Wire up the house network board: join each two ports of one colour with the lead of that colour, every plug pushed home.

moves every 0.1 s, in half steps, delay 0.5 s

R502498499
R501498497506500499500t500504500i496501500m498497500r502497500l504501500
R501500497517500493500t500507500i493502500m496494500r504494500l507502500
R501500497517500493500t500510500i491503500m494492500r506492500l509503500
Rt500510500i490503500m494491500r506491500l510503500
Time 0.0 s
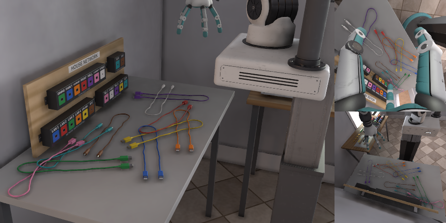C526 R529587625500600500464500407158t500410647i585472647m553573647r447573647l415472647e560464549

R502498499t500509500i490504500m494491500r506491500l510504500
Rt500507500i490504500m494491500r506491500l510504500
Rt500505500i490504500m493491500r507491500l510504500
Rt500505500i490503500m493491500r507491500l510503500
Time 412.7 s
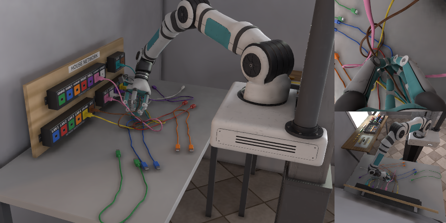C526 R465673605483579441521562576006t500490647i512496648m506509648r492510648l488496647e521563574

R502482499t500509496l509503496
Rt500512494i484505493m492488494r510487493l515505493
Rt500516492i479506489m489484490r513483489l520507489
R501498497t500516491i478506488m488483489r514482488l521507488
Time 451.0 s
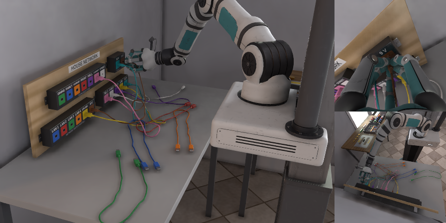C526 R454637667408524532523597492007t500488643i510497642m507508642r493508642l489496643e538551578

R499496498
R496496500
R493498499
R493496499
R493496499
R491498500
R489496501
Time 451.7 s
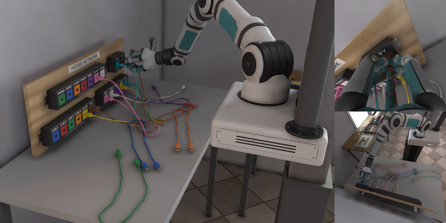C526 R454637667408524532523597492007t500488643i510497642m507508642r493508642l489496643e538551578

R489496501
R488496500
R487496501
hold
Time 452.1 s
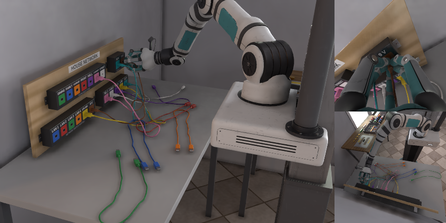C526 R453637668408524532523597492007t500488643i510497642m507508642r493508642l489496643e538552579

hold
hold
R489496501t500525481i467510469m479472469r521473470l534511467
R487496501t500527477i465511464m478470464r522471465l536512462
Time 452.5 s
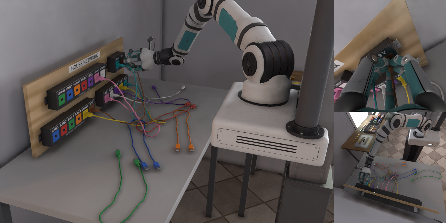C526 R452637668408524532523597492007t500488643i510497642m507509642r493508642l489496643e537552578

R485498502i464511463r523470464l537512461
R483498503t500527477m478470463l537512462
R483498503
R481498504
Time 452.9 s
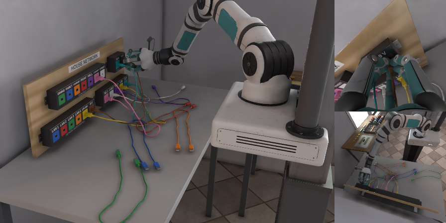C526 R452637668408524532523597492007t500488643i510497642m507509642r493508642l489496643e537552579

hold
hold
hold
R478498505
